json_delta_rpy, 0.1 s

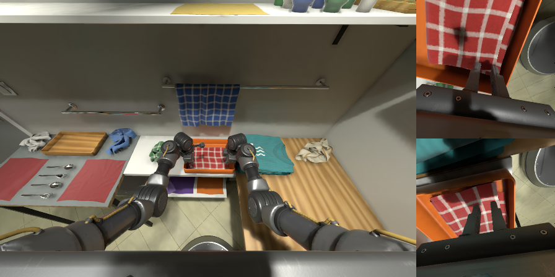R 588 -115 72, 7 14 -99, -100 1 -7, 21. L 590 95 72, 7 -14 -99, -100 0 -8, 21. Base. Head 0 49. Camera 128 0 807, 66 0 -75, 0 -100 0

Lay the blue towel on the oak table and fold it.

{"right": {"position": {"x": 0.3, "y": -0.2, "z": 5.1}, "rotation": {"roll": 0.0, "pitch": -2.1, "yaw": 0.0}, "grip": 0.26}, "left": {"position": {"x": 0.3, "y": 0.4, "z": 5.3}, "rotation": {"roll": 0.3, "pitch": -1.8, "yaw": 0.0}, "grip": 0.26}}
